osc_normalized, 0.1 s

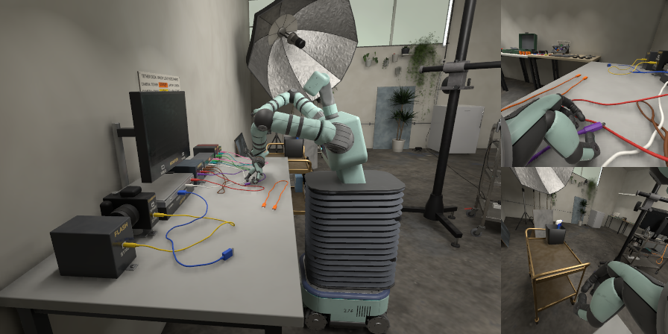R 444 -409 140, 29 -40 -87, -82 -58 0, 0, tips 14 32 90, 15 48 92, 5 36 62. L 496 177 9, 57 46 -68, 63 -78 0, 12, tips 14 -22 91, 15 -57 91, 5 -37 63. Base. Camera 361 1356 423, 10 -96 -27, -99 -10 -2

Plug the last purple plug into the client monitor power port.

[0.000, 0.000, 0.000, 0.000, 0.000, 0.000, 0.99, 0.000, 0.000, 0.000, 0.000, 0.000, 0.000, 0.000, 0.000, 0.000, 0.000, 0.000, -0.029, 0.000, 0.000, 0.000, 0.69, 0.000, 0.000, 0.000, 0.000, 0.000, 0.000, 0.000, 0.000, 0.000, 0.000, 0.000, 0.000]
